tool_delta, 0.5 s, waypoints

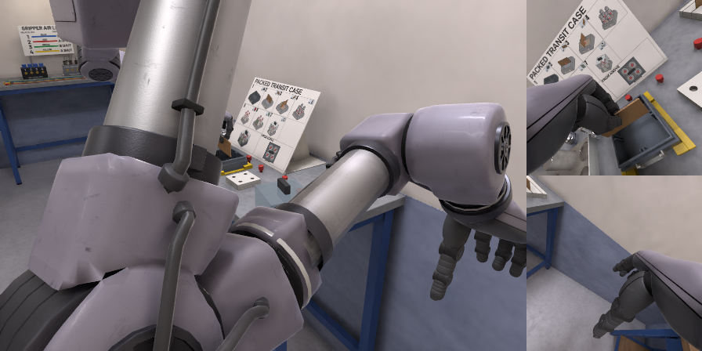R 255 305 385, 0 100 0, 84 0 54, 96, tips 15 -12 123, 26 105 124, 5 106 125, -16 106 122, -40 102 103. L -146 397 1252, 2 99 12, -85 8 -52, 0, tips 15 -40 124, 21 -53 126, 5 -53 125, -12 -43 56, -28 -41 50. Base. Camera 501, -1 40 92, 100 1 0

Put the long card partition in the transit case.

R500500500 L501500508500499500500t502486495i499510496m500505498r500500500l500500500 B500500500
